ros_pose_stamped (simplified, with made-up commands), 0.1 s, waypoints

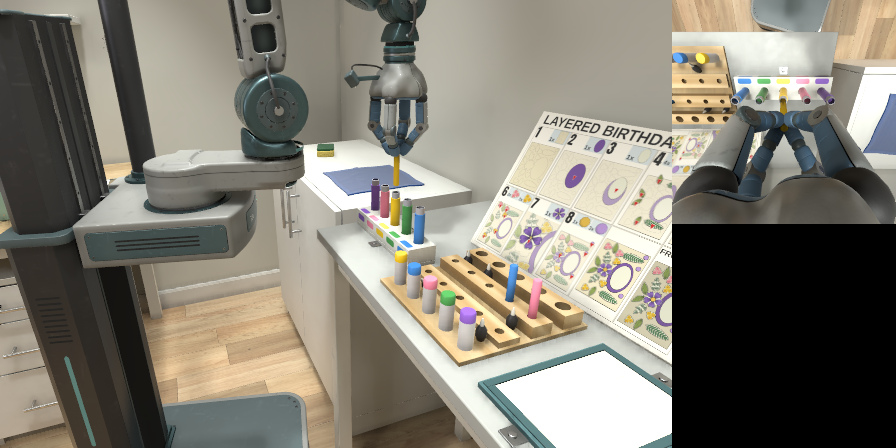R 468 50 207, 0 0 -100, 52 86 0, 6, tips 0 -12 157, 12 0 157, 0 13 158, -13 0 157. Base. Camera 255 -813 406, 9 92 -38, 99 -11 -3
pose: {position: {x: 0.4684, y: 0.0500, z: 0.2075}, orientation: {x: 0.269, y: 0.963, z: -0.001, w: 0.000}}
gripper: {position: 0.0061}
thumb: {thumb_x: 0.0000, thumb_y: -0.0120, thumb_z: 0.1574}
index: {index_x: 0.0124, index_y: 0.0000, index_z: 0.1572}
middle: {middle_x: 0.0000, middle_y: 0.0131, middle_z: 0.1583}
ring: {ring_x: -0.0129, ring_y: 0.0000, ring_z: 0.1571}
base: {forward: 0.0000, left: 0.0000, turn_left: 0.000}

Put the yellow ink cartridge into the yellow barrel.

pose: {position: {x: 0.4678, y: 0.0492, z: 0.1924}, orientation: {x: 0.267, y: 0.964, z: -0.001, w: 0.000}}
gripper: {position: 0.0000}
thumb: {thumb_x: 0.0000, thumb_y: 0.0001, thumb_z: 0.1509}
index: {index_x: -0.0048, index_y: 0.0000, index_z: 0.1469}
middle: {middle_x: 0.0000, middle_y: -0.0074, middle_z: 0.1465}
ring: {ring_x: 0.0043, ring_y: 0.0000, ring_z: 0.1469}
base: {forward: 0.0001, left: 0.0000, turn_left: 0.000}
